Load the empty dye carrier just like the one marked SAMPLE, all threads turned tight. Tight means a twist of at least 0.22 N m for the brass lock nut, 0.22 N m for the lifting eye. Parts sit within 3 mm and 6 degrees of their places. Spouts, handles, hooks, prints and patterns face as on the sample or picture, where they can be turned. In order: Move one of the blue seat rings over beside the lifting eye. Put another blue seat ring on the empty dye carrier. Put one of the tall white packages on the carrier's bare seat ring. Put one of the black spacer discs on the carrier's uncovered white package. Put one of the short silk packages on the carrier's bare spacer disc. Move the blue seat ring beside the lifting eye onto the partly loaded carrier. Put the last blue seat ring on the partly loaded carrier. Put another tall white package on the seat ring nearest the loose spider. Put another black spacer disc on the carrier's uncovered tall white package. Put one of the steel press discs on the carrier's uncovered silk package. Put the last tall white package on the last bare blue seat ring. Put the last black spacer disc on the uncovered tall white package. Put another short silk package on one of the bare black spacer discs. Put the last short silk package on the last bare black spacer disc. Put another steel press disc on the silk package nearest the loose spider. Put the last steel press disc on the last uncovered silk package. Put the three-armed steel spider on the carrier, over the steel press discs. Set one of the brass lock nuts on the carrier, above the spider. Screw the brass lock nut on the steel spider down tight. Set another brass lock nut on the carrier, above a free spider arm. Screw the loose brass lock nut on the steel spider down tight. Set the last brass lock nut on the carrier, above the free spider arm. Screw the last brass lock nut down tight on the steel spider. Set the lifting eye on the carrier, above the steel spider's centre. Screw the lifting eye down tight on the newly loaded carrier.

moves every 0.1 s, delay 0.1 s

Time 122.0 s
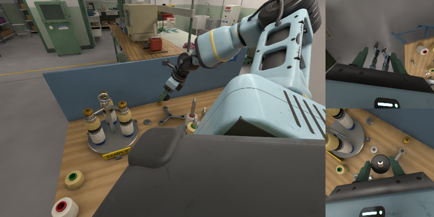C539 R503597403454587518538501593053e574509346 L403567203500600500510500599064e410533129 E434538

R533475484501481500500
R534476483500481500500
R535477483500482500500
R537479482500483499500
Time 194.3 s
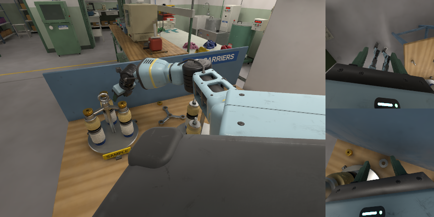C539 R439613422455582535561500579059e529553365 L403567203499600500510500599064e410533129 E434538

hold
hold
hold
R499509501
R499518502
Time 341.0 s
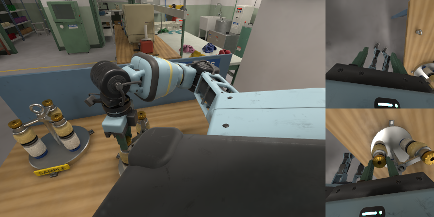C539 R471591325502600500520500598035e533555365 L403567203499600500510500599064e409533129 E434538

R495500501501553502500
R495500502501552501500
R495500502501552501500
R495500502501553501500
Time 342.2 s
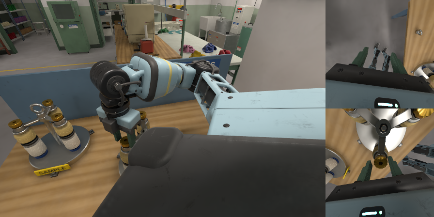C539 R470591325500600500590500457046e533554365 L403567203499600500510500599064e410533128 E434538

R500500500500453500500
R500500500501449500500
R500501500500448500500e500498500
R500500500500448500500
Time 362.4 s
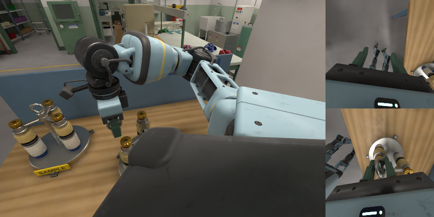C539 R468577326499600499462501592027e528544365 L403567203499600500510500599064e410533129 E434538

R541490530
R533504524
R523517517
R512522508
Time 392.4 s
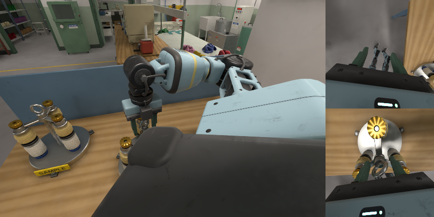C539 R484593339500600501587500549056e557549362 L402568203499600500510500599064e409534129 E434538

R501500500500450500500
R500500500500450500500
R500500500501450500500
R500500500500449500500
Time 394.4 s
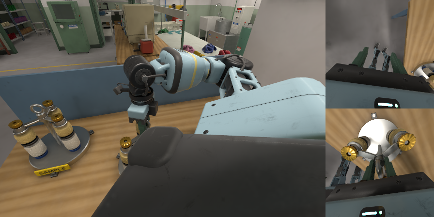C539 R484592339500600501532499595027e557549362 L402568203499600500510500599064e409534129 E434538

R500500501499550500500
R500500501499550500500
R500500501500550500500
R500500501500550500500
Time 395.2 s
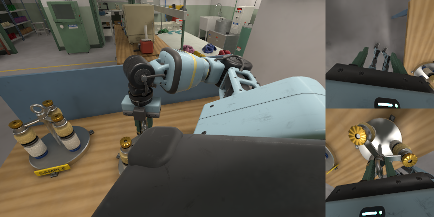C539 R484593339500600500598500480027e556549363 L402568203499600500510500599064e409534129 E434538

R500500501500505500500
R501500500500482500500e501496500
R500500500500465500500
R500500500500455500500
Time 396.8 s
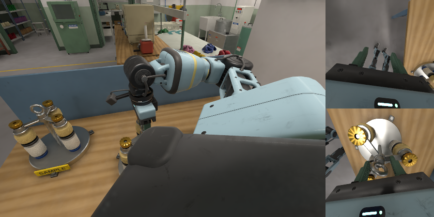C539 R484593339499600500453499588056e557549362 L402568203499600500510500599064e409534129 E434538

R500500500501450500500
R500500500500451500500
R500500500500459500500
R500500500500469500500
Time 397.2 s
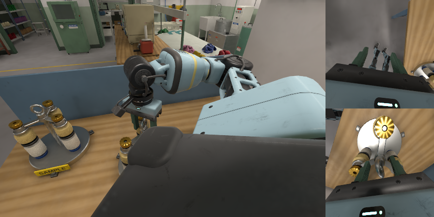C539 R484593339499600500407499536056e557549362 L402568203499600500510500599064e409534129 E434538

R500500500500483500500
hold
hold
R500500500500510500460
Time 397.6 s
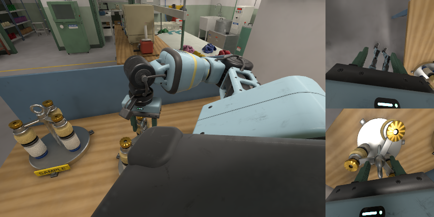C539 R484593339499600500401499515056e557549362 L402568203499600500510500599064e409534129 E434538

R500500500500522500460
R500500500500533500460
R500500500500541500462
R500500500500544500500
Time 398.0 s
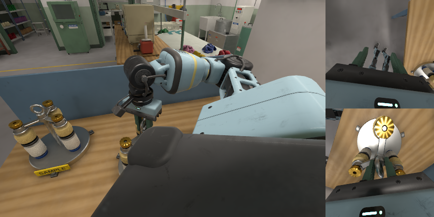C539 R484593339499600500413499549028e557549362 L402568203499600500510500599064e409534129 E434538

R500500500499543500500
R500499500499536500500
R500499500500528500500
R500499500500524500500
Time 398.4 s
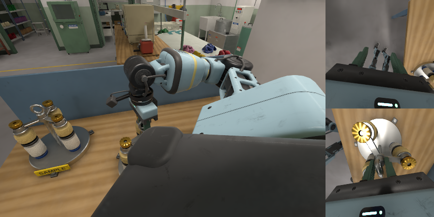C539 R484593339499600500454500589027e557549362 L402568203499600500510500599064e409534129 E434538

R500499500500522500500
R500499500500518500500
R500499500500513500500
R500499500500509500500
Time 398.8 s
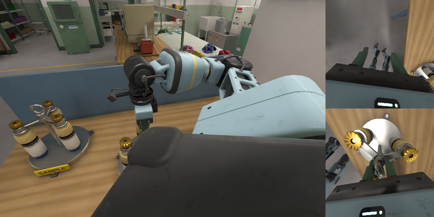C539 R484593339500600500481500598027e557550362 L402568203499600500510500599064e409534129 E434538

R500499500500506500500
R500500500500498500500
hold
hold
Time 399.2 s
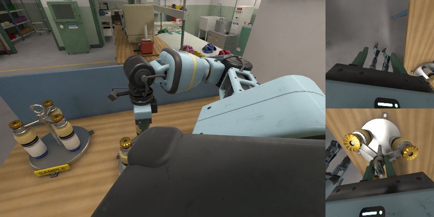C539 R484593339500600500485500599027e557550362 L402568203499600500510500599064e409534129 E434538

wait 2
R500500500500501500500
R500499500500503500500
R500499500500504500500
R500499500500504500500
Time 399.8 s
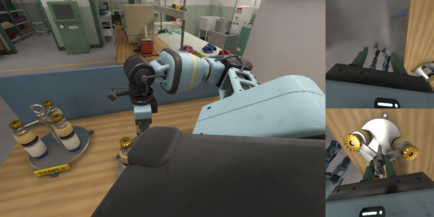C539 R484593339500600500486500599027e557550362 L402568203499600500510500599064e409534129 E434538

hold
hold
R500499500500502500500
hold
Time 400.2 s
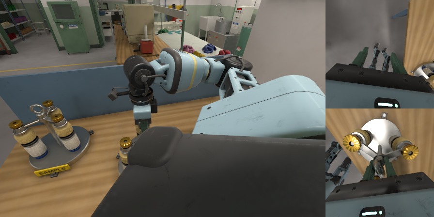C539 R484593339500600500488500599027e557550362 L402568203499600500510500599064e409534129 E434538

R500499500500508500500
R500499500500519500500
R500499500500525500500
R500499500500523500500
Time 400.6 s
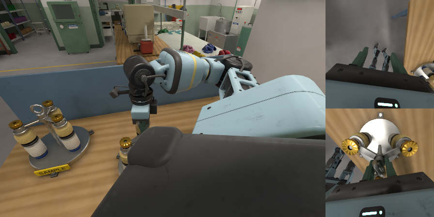C539 R484593339500600500510500599028e557550362 L402568203499600500510500599064e409534129 E434538

R500499500500516500500
R500499500500508500500
hold
hold
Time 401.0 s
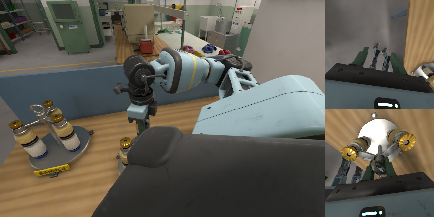C539 R484593339500600500524500597027e557550362 L402568203499600500510500599064e409534129 E434538

hold
hold
R501499500
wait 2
R501498500500504500500
R501498500500507500500
R501498500500508500500
R501498500500507500500
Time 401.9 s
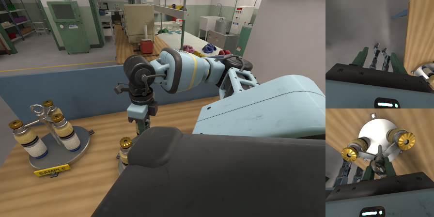C539 R484593339500600500527500596027e557550362 L402568203499600500510500599064e410534129 E434538

R501498500500505500500
hold
hold
R500500500500500500500
hold
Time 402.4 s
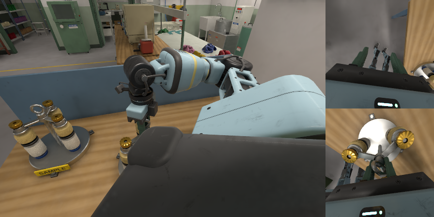C539 R484593339500600500531500595027e557550362 L402568203499600500510500599064e410534129 E434538

hold
hold
R501500500500500500529
hold
hold
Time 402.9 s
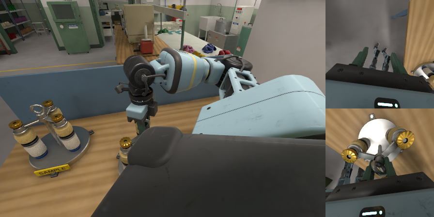C539 R484593339500600500531500595035e557550362 L402568203499600500510500599064e409534129 E434538

hold
hold
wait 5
R499500500500502500500
R499500500500503500500
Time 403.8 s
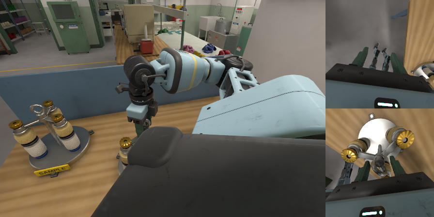C539 R484593339500600500531500595056e557550362 L402568203499600500510500599064e409534129 E434538

hold
hold
R501491500
R500480500
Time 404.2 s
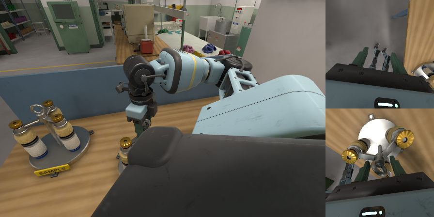C539 R484593339500600500534500594056e557550362 L402568203499600500510500599064e409534129 E434538

R497468498
R493462496
R487465492e464508506
R483471489e460500505
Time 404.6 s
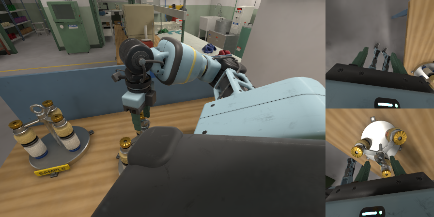C539 R483580338499600500534500594056e551552364 L402568203499600500510500599064e409534129 E434538

R479475486e461490504
R471478482e456483502
R465480478e451481499
R462485476501500500500e453478496
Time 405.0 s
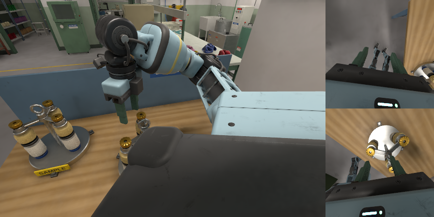C539 R473569332500600500534501594056e533549366 L402568203499600500510500599064e409534129 E434538

R465489477e462475494
R473493482e473479494
R483496489e485486496
R492499495e494493498
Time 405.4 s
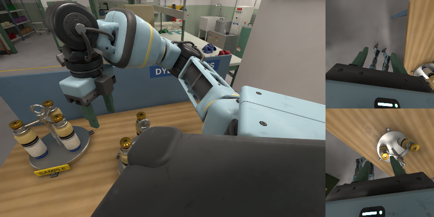C539 R459564323500600501534499594056e517539364 L402568203499600500510500599064e409534129 E434538

hold
R500500500
hold
hold
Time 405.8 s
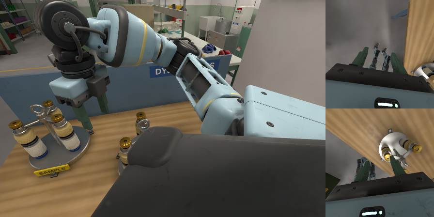C539 R457564322500600500534500594056e515538363 L402568203499600500510500599064e409534129 E434538

hold
hold
hold
hold
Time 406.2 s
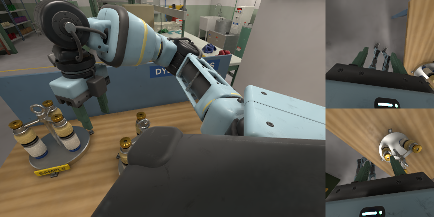C539 R457564322500600500534500594056e515538363 L402568203499600500510500599064e409534129 E434538

hold
hold
hold
hold
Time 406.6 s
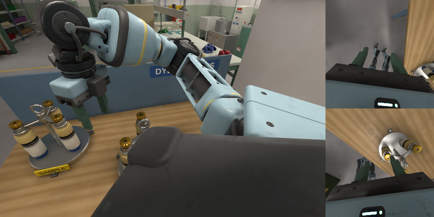C539 R457564322499600500534500594056e515538363 L402568203499600500510500599064e409534129 E434538

done
